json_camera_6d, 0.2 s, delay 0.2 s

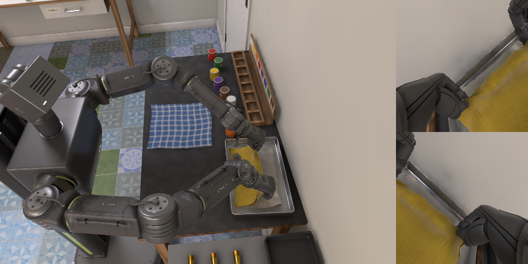R 234 207 1010, 10 61 79, 100 -8 -6, 0, tips 16 42 101, 19 51 108, 3 44 103, -11 40 102, -24 41 92. L 229 63 1123, 9 61 79, -100 7 6, 0, tips 14 -35 102, 19 -45 106, 3 -40 105, -11 -39 103, -23 -39 91. Base. Camera 998, -5 -61 -79
{"right": {"position": [0.234, 0.207, 1.010], "rotation": [-0.026, -0.788, 0.615, 0.995, -0.079, -0.059], "gripper": 0.000, "thumb": [0.016, 0.042, 0.101], "index": [0.019, 0.051, 0.108], "middle": [0.003, 0.044, 0.103], "ring": [-0.011, 0.040, 0.102], "little": [-0.024, 0.041, 0.092]}, "left": {"position": [0.229, 0.063, 1.123], "rotation": [0.020, 0.788, -0.615, -0.995, 0.073, 0.061], "gripper": 0.000, "thumb": [0.014, -0.035, 0.102], "index": [0.019, -0.045, 0.106], "middle": [0.003, -0.040, 0.105], "ring": [-0.011, -0.039, 0.103], "little": [-0.023, -0.039, 0.091]}, "base": [0.000, 0.000, 0.000]}

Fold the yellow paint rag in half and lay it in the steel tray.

{"right": {"position": [0.275, 0.218, 1.027], "rotation": [-0.025, -0.787, 0.617, 0.995, -0.077, -0.057], "gripper": 0.000, "thumb": [0.019, 0.070, 0.080], "index": [0.015, 0.019, 0.092], "middle": [0.004, 0.037, 0.100], "ring": [-0.011, 0.040, 0.102], "little": [-0.023, 0.041, 0.092]}, "left": {"position": [0.271, 0.075, 1.138], "rotation": [0.020, 0.788, -0.616, -0.996, 0.072, 0.060], "gripper": 0.000, "thumb": [0.018, -0.066, 0.081], "index": [0.014, -0.016, 0.090], "middle": [0.004, -0.028, 0.098], "ring": [-0.011, -0.038, 0.103], "little": [-0.023, -0.039, 0.091]}, "base": [0.000, 0.000, 0.000]}
